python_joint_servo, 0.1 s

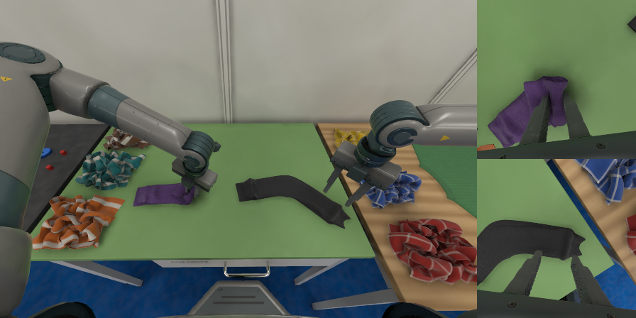R joints 111 63 -115 139 -88 79 -61, 406 -299 907, 0 0 -100, -70 -72 0, 56. L joints 101 25 -121 128 77 -79 78, 469 165 820, 13 26 -96, -42 -86 -29, 25. Torso joints 649. Base. Head 0 48. Camera 133 -2 1372, 67 0 -75, 0 -100 0
right.servo_j([1.936, 1.099, -2.001, 2.433, -1.543, 1.380, -1.072])
right.gripper.move(0.056)
left.servo_j([1.769, 0.444, -2.116, 2.242, 1.347, -1.383, 1.358])
left.gripper.move(0.025)
torso.move(0.649)
base.move(0.000, 0.000, 0.000)
head.move(0.001, 0.838)

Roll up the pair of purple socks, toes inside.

right.servo_j([1.937, 1.098, -2.001, 2.433, -1.542, 1.380, -1.071])
left.servo_j([1.774, 0.447, -2.126, 2.241, 1.341, -1.394, 1.355])
left.gripper.move(0.016)
